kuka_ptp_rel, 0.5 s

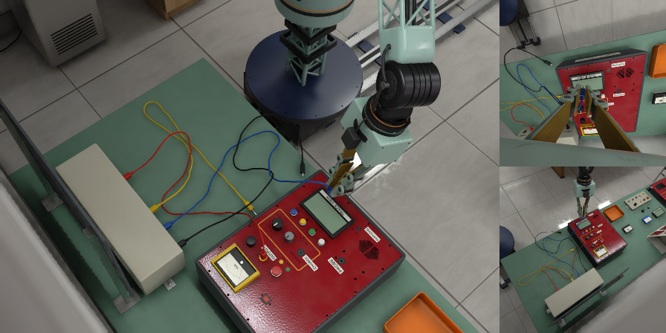R joints -55 47 80 -19 50 86, 628 716 202, 25 -9 -97, 32 95 0, 12. Torso joints 156. Base. Camera 1180 1069 1356, -32 -39 -87, -78 63 1

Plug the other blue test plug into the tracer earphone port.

PTP_REL {A1 -7.15, A2 4.58, A3 -1.81, A4 -17.45, A5 -1.13, A6 12.56}
GRIP(0.3)
